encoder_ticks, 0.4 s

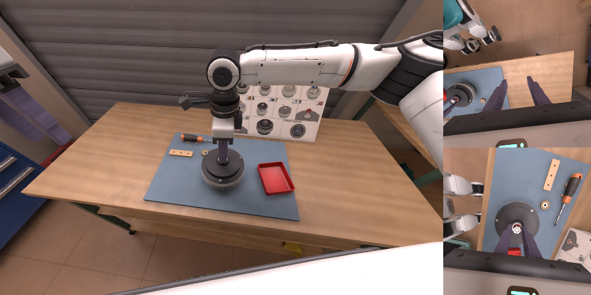R joints 99 23 -96 98 98 -86 -5, 436 -57 139, 0 0 -100, 98 -18 0, 28. L joints 112 60 -85 101 106 -112 -151, 420 320 291, 0 0 -100, 27 96 0, 56. Torso joints 384. Base. Head -8 49. Camera 147 -11 510, 65 -9 -75, -14 -99 0
3178,2306,955,3167,3167,1068,1993,28,3321,2733,1086,3198,3254,779,328,56,384,0,0,2048,1955,2605

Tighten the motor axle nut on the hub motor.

3164,2307,974,3170,3153,1053,1393,28,3322,2732,1087,3197,3255,778,328,56,383,0,0,2048,1955,2605
